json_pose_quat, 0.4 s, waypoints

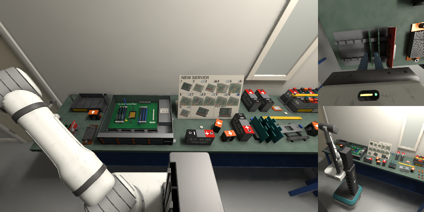R 536 -384 66, 0 0 -100, -100 1 0, 18. Base. Head -90 46. Camera -77 70 737, 0 -70 -72, -100 0 0
{"arm": {"position": [0.536, -0.384, 0.066], "rotation": [0.001, 0.704, -0.710, -0.002], "gripper": 0.018}, "base": [0.000, 0.000, 0.000], "head": [-1.569, 0.800]}

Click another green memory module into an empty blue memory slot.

{"arm": {"position": [0.536, -0.387, 0.032], "rotation": [0.001, 0.702, -0.712, -0.004]}}
